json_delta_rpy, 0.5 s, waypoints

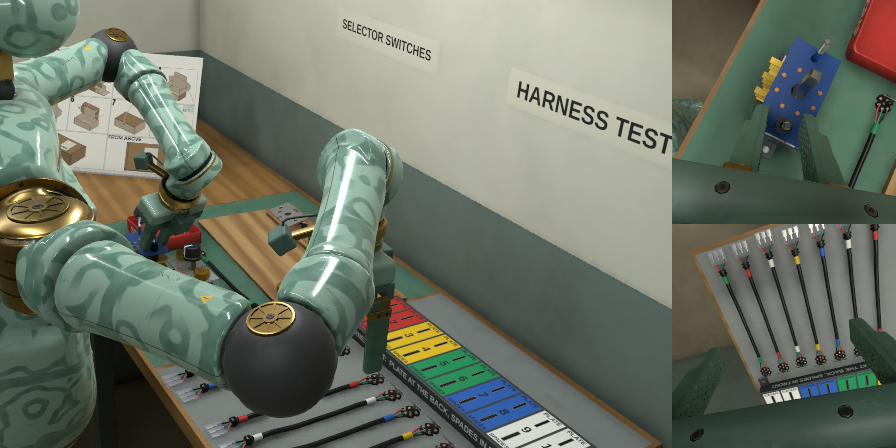R 380 -322 234, 0 0 -100, 0 100 0, 110. L 337 269 100, -17 50 -85, 95 30 -1, 28. Base. Camera -76 -1044 764, 47 78 -41, 87 -49 6

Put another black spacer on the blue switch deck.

{"right": {"position": {"x": 0.1, "y": 0.0, "z": -0.1}}, "left": {"position": {"x": 30.1, "y": 12.7, "z": 53.4}, "rotation": {"roll": -0.1, "pitch": -0.1, "yaw": -7.9}}, "base": {"forward": -0.1, "left": -0.1, "turn_left": 0.0}}
